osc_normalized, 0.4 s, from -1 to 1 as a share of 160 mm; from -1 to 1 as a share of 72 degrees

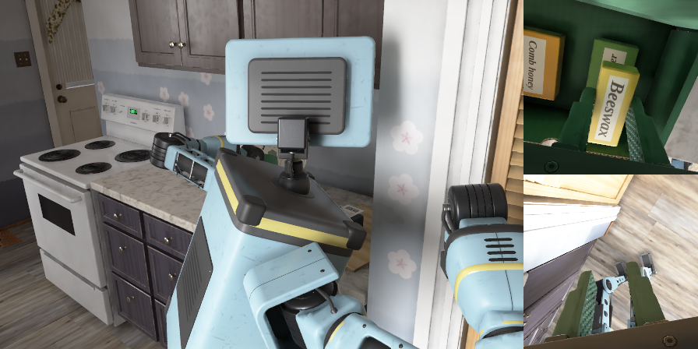R 322 -278 277, 21 21 -95, -17 -96 -24, 29. L 120 609 80, 1 0 -100, 66 -75 1, 29. Base. Camera -158 -854 765, 19 92 -35, 98 -22 -3

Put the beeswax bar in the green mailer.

[0.000, 0.000, 0.000, 0.000, 0.000, 0.000, 0.47, -0.004, 0.017, -0.253, -0.002, -0.001, 0.009, 0.20, 0.000, 0.000, 0.000]
